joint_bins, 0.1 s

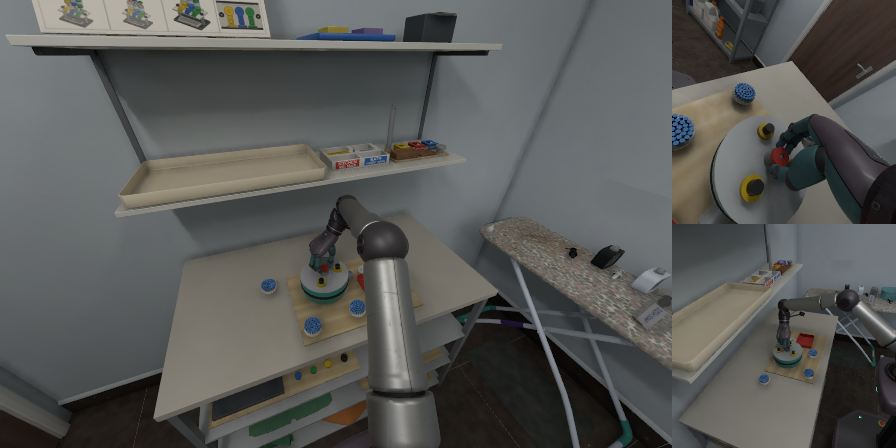R joints 19 60 10 47 23 92 -123, 635 -58 115, 1 0 -100, -30 96 0, 22, tips 17 28 124, 24 66 125, 6 64 124, -10 42 56, -22 41 51. Torso joints 697. Base. Camera 27 122 741, 77 -29 -57, -35 -94 0

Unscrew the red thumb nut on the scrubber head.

132 113 124 155 143 97 150 78 128 125 128 128 131 128 128 131 128 128 128 128 128 128 128 128 128 128 128
